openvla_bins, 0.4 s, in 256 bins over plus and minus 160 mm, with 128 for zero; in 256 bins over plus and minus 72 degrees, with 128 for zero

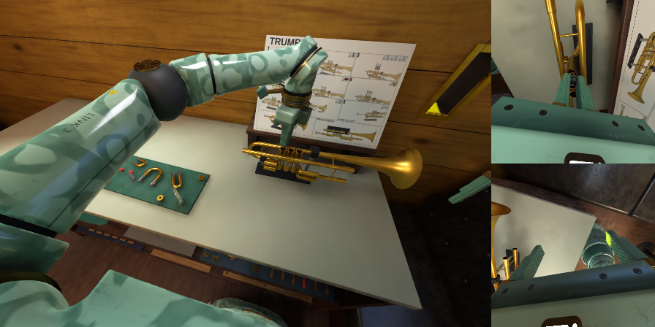R 423 108 286, 0 68 74, 26 71 -65, 110. L 119 -70 510, -1 67 74, 55 -61 56, 12. Base. Head 15 48. Camera 525, 0 -67 -74

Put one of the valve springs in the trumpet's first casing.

128 128 128 128 128 128 255 126 132 129 128 129 129 19 128 128 128 128 128
